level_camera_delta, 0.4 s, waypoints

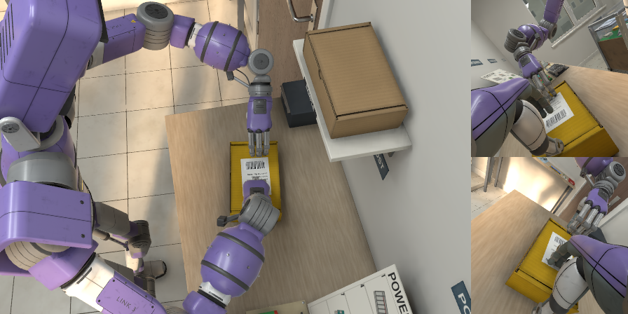R 23 1135 471, 1 100 -2, 1 2 100, 77, tips 15 2 125, 21 91 126, 3 98 125, -13 92 122. L 34 1116 648, 0 95 -31, 1 31 95, 47, tips 15 -15 125, 21 -77 125, 4 -77 125, -13 -78 121. Base. Camera 1214, -1 88 48, 100 2 0

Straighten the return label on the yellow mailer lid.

R499506496497500501484t500500500i500500500m501487501r500500500 L499517541487500500505t500502500i500497500m500498500r500498500 B500500500
